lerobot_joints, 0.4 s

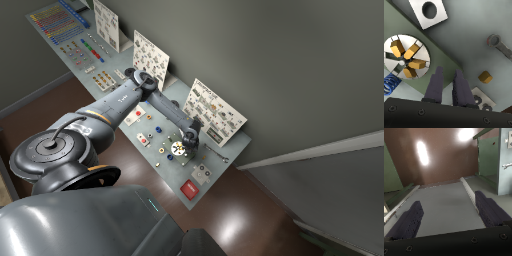R joints 4 137 -4 108 -73 44 112, 355 -504 611, 0 0 -100, 0 100 0, 94. L joints 63 35 -114 102 -54 -30 5, 318 171 84, 0 0 -100, 54 -84 0, 21. Torso joints 683. Base. Head 45 69. Camera 200 39 931, 26 26 -93, 71 -71 0
{"right_j1.pos": 4.0, "right_j2.pos": 136.5, "right_j3.pos": -3.8, "right_j4.pos": 108.4, "right_j5.pos": -73.4, "right_j6.pos": 43.9, "right_j7.pos": 111.8, "right_grip.pos": 100, "left_j1.pos": 62.8, "left_j2.pos": 35.1, "left_j3.pos": -114.2, "left_j4.pos": 102.5, "left_j5.pos": -54.1, "left_j6.pos": -29.6, "left_j7.pos": 5.5, "left_grip.pos": 22, "t1.pos": 683.5, "forward.pos": 0.0, "left.pos": 0.0, "turn_left.pos": 0.0, "pan.pos": 44.9, "tilt.pos": 68.8}

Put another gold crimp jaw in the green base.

{"right_j1.pos": 4.0, "right_j2.pos": 136.5, "right_j3.pos": -3.8, "right_j4.pos": 108.4, "right_j5.pos": -73.4, "right_j6.pos": 44.0, "right_j7.pos": 111.8, "right_grip.pos": 100, "left_j1.pos": 64.2, "left_j2.pos": 20.1, "left_j3.pos": -114.3, "left_j4.pos": 93.0, "left_j5.pos": -57.5, "left_j6.pos": -25.7, "left_j7.pos": -7.5, "left_grip.pos": 25, "t1.pos": 683.6, "forward.pos": -0.1, "left.pos": 0.0, "turn_left.pos": 0.0, "pan.pos": 44.8, "tilt.pos": 68.8}
